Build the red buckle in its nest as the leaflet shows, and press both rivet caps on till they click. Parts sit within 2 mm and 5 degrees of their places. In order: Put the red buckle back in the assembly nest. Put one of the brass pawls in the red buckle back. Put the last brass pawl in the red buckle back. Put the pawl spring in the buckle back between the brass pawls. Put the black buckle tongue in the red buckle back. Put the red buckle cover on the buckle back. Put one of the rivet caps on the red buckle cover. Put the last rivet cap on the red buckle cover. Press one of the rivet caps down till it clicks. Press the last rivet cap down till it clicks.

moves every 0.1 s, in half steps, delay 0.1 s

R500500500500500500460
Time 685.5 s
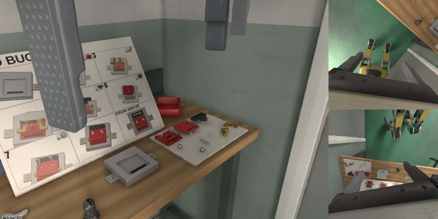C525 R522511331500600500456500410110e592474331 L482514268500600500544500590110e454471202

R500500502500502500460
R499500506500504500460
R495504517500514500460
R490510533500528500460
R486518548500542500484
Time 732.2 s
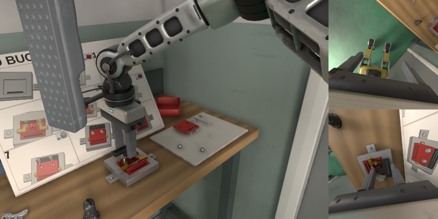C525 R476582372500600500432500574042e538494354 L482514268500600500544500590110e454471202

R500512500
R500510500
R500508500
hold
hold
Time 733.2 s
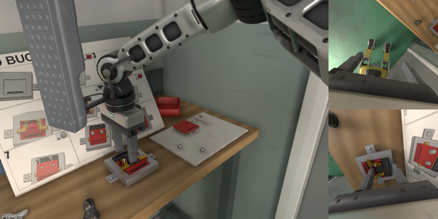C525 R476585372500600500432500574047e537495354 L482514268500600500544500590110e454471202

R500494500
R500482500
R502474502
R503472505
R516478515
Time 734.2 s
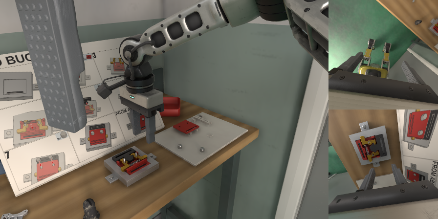C525 R488578385500600500432500574047e547495356 L482514268500600500544500590110e454471202

R581500583
R584500581
R577500574
R566504564
R547510546
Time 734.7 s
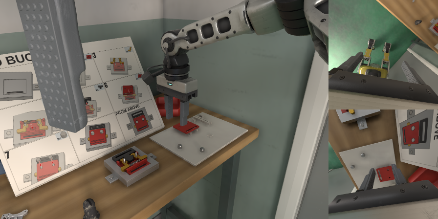C525 R510578406500600500432500574047e560501358 L482514268500600500544500590110e454471202

R528522527
R512526512
R503524505
R500514502
hold
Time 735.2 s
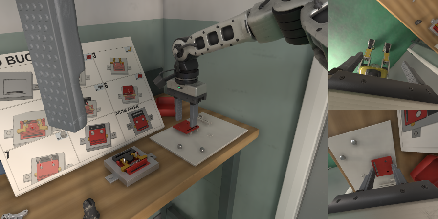C525 R515584411500600500432500574047e560505359 L482514268500600500544500590110e454471202

hold
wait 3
R502506498500502500520
R502510498
R504512501
R502510500
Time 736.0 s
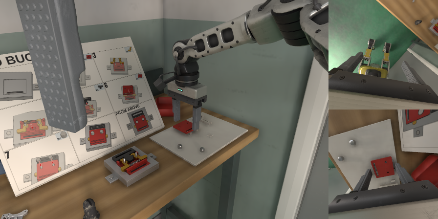C525 R516585411500600500433500574067e560505360 L482514268500600500544500590110e454471202

R500508500
hold
R500502500
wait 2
R500500500500500500479
hold
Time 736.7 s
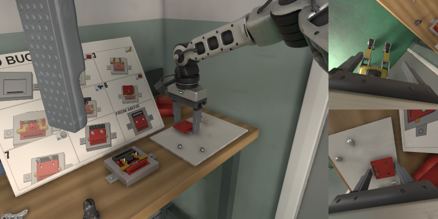C525 R516587411500600500433500574067e560506360 L482514268500600500544500590110e454471202

hold
hold
R500492500
R500476500
R498464498
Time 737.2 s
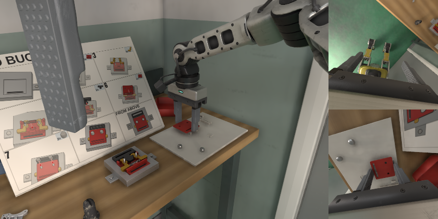C525 R516586411500600500433500574057e560506360 L482514268500600500544500590110e454471202

R497460495
R488468486
R476484472
R463496455
R451500439e496488497
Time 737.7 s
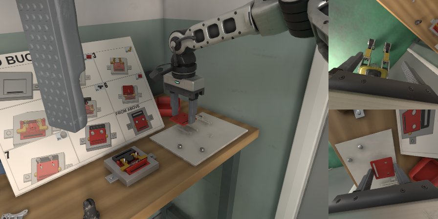C525 R512578406500600500433500574057e562502359 L482514268500600500544500590110e454471202

R443500428
R440500425
R440500425
R440500425
R440498425
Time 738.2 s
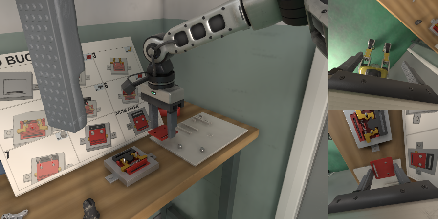C525 R497579387501600501433500574057e558497357 L482514268500600500544500590110e454471202

R440498425
R445500430
R453500441498498502500
R467504458
R480508474
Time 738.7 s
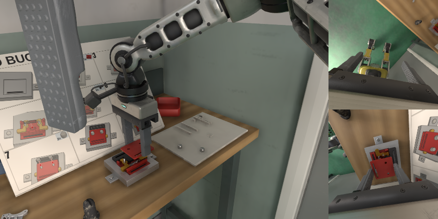C525 R483579369500600500432500574057e546491354 L482514268500600500544500590110e454471202

R490510488
R496508497
hold
hold
R500500500
R500500500502500500500
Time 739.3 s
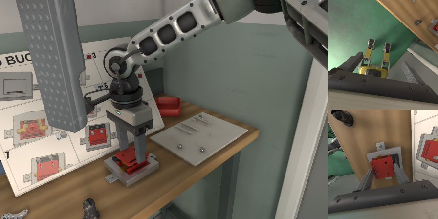C525 R481580367500600499432500574057e543492354 L482514268500600500544500590110e454471202

hold
hold
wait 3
R502502502500502500500
R502506502
R502510500
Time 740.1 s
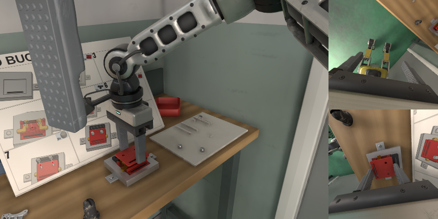C525 R481581367500600500433500574057e543491354 L482514268500600500544500590110e454471202

R500510500
R500510500
R500510500
R500512500
R500508500
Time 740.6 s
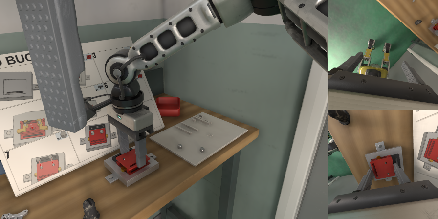C525 R481584367500600500433500574057e543492354 L482514268500600500544500590110e454471202

hold
R500500500
hold
hold
R500500500500500500510
R500500500500500500505
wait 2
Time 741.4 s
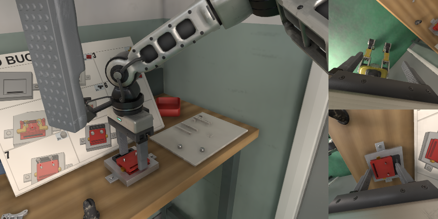C525 R481584367500600500433500574062e542493354 L482514268500600500544500590110e454471202

R500494500
R500482500
R502474500
R506472501
R517480505
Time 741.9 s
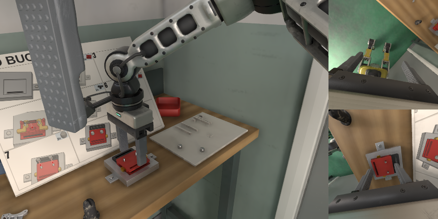C525 R481581367500600500433499574062e543491354 L482514268500600500544500590110e454471202

R536490512
R556498520
R573500526
R584500528
R588502529
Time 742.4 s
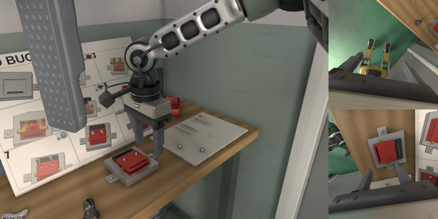C525 R493578371500600500433499574062e556492355 L482514268500600500544500590110e454471202

R590502529e595540500
R588502529e590540493
R580502528e569520485
R571502524e548496482
R556508520500500498500
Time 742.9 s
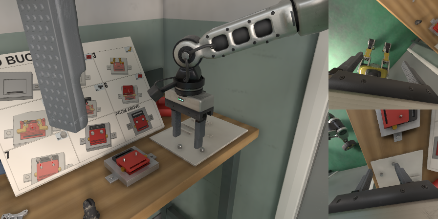C525 R516579379499600500433499574062e580500354 L482514268500600500544500590110e454471202

R534520512
R517528507
R506524503
R502514500
hold
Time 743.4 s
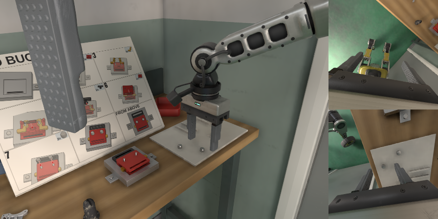C525 R524584382500600500433500574062e584500352 L482514268500600500544500590110e454471202

hold
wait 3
R500502500500500500460
R502504502500500500460
R502506502500500500461
R502510502
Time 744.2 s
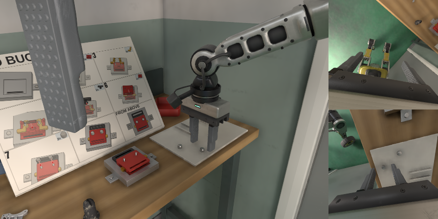C525 R524584382500600500433500574029e583500353 L482514268500600500544500590110e454471202

R500514500
R500514500
R500512500
R500508500
hold
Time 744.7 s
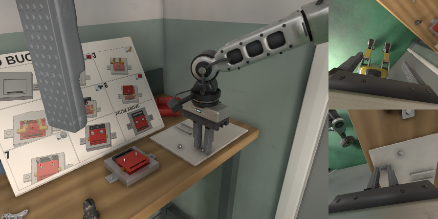C525 R524588382500600500433500574021e583502353 L482514268500600500544500590110e454471202

hold
hold
R500500500500500500479
hold
hold
hold
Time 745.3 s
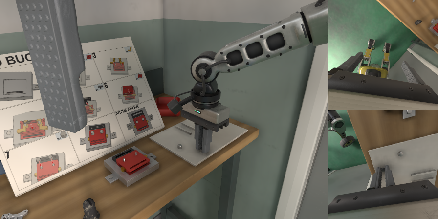C525 R524588382500600500433500574011e583503353 L482514268500600500544500590110e454471202

R500490500
R500472500
R498458500
R494456497498502500500
R481466495498510500500
R462484487500518500500
